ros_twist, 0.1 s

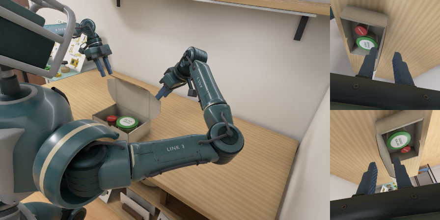R 482 -102 209, -1 55 -83, -100 7 6, 30. L 492 221 202, 0 -50 -87, 100 1 -1, 30. Base. Camera -145 -535 597, 72 47 -51, 59 -81 8

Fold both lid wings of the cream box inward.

right_twist: {linear: {x: -0.008, y: 0.000, z: -0.002}, angular: {x: -0.07, y: -0.08, z: -0.01}}
right_gripper: {position: 0.030}
left_twist: {linear: {x: 0.000, y: 0.000, z: 0.000}, angular: {x: 0.00, y: 0.00, z: 0.00}}
left_gripper: {position: 0.030}
cmd_vel: {linear: {x: 0.000, y: 0.000}, angular: {z: 0.00}}
